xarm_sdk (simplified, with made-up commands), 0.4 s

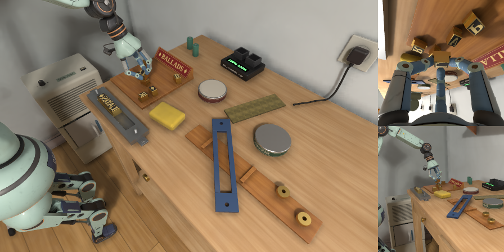R 509 -64 1083, 28 -28 -92, 95 25 21, 21, tips 0 -23 146, 19 13 146, -8 4 142. Base. Camera 270 -696 1577, 36 52 -78, 82 -57 0
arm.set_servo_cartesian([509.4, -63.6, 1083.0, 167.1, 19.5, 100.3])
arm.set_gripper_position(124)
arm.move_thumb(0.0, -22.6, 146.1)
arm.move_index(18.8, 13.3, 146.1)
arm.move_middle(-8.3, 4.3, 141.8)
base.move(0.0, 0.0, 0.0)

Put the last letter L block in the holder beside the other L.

arm.set_servo_cartesian([411.9, -117.6, 1077.4, 167.9, 20.4, 78.1])
arm.set_gripper_position(34)
arm.move_thumb(0.0, -15.3, 142.9)
arm.move_index(10.5, 1.7, 141.1)
arm.move_middle(-8.8, 4.7, 141.5)
